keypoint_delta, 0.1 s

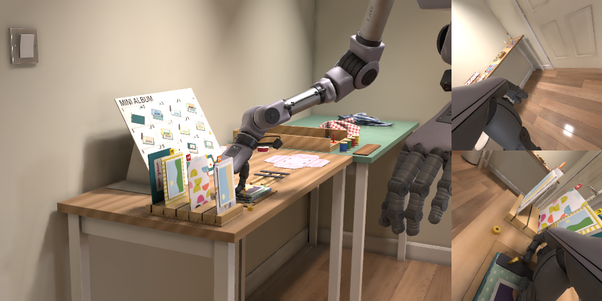R 21 422 1543, -8 99 10, -62 3 -79, 15, tips 15 25 109, 23 66 110, 5 44 71, -11 40 62, -27 38 57. L 241 200 665, 0 100 0, 88 0 48, 96, tips 15 12 123, 26 -105 124, 5 -106 125, -16 -106 122, -40 -102 103. Base. Camera 439, 0 19 98, 100 -1 0

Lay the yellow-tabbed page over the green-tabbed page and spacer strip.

R500499500497501497503501504t500501500i500501500m500499503r500500503l500500502 B500500500
